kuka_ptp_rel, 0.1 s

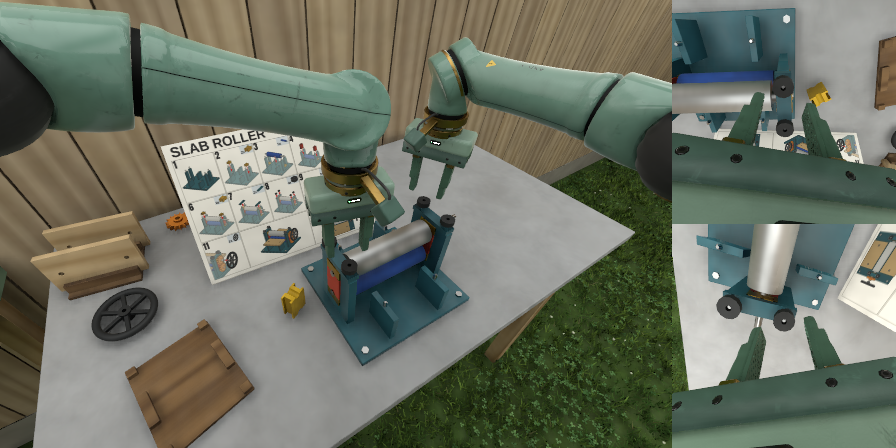R joints 103 26 -100 57 -114 104 -146, 624 -232 205, 0 0 -100, 60 80 0, 44. L joints 119 -4 -116 77 143 -83 104, 479 -57 213, 0 0 -100, -17 99 0, 44. Torso joints 322. Base. Head -6 43. Camera 155 -8 564, 73 -7 -68, -10 -100 0

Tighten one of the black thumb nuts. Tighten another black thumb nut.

R: PTP_REL {A1 -0.10, A2 0.03, A3 0.02, A4 0.07, A5 -0.02, A6 -0.08, A7 0.08}
L: PTP_REL {A1 -0.32, A2 0.02, A3 0.12, A4 0.64, A5 -0.89, A6 0.56, A7 10.63}
